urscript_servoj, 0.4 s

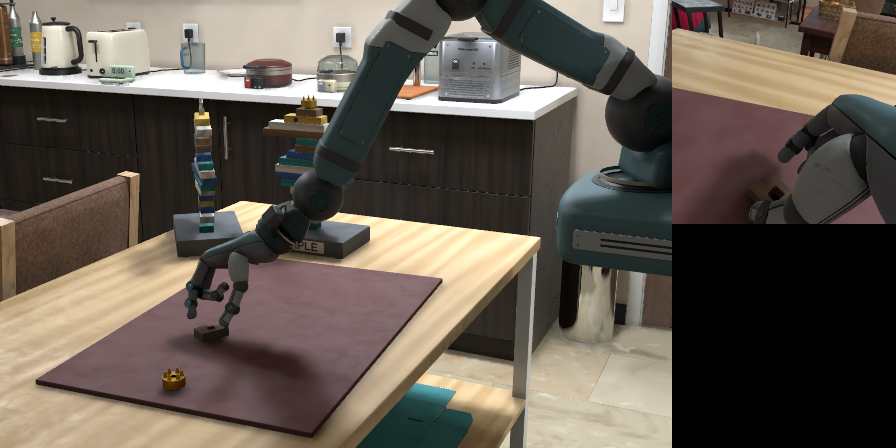R joints -31 51 101 -20 47, 600 366 44, 5 54 -84, 100 -9 0, 28, tips 15 17 125, 15 76 125, 6 43 74. Torso joints 638. Base. Camera -113 1377 526, 43 -86 -27, -90 -44 -1
servoj([-0.5415, 0.8868, 1.7688, -0.3504, 0.8275])
rq_move(182)
set_thumb([0.015, 0.017, 0.125])
set_index([0.015, 0.076, 0.125])
set_middle([0.006, 0.043, 0.074])
set_torso([0.638])
set_base([0.000, 0.000, 0.0000])

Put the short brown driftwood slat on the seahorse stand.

servoj([-0.5425, 0.9376, 1.7471, -0.3811, 0.8290])
rq_move(183)
set_middle([0.006, 0.044, 0.074])
set_base([0.000, 0.000, -0.0004])
